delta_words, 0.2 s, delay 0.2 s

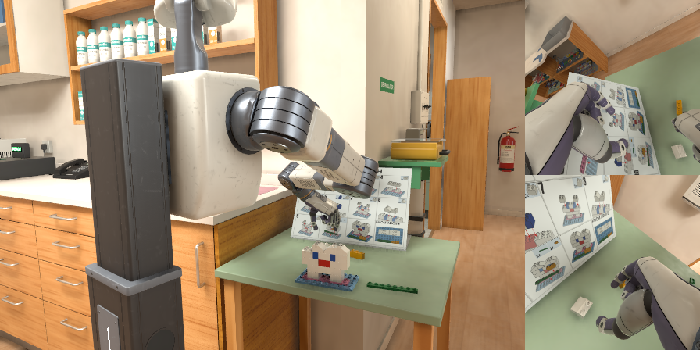R 205 359 1277, 5 96 26, 98 1 -20, 33, tips 15 14 124, 15 80 126, 7 44 74, -10 40 66, -21 39 60. L 259 165 1342, 0 100 0, -98 0 19, 28, tips 16 -17 124, 15 -77 125, 6 -43 74, -10 -40 66, -21 -40 59. Base. Camera 447, 0 14 99, 100 3 0

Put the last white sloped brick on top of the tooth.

R right 1 down 49 away 34 tipaway 2 cw 9 tipright 1 close 1t500499500i500501500m500500500r500500500l501499500 L right 0t500500500i500499500m500500500r500500500l499500499 B500500500
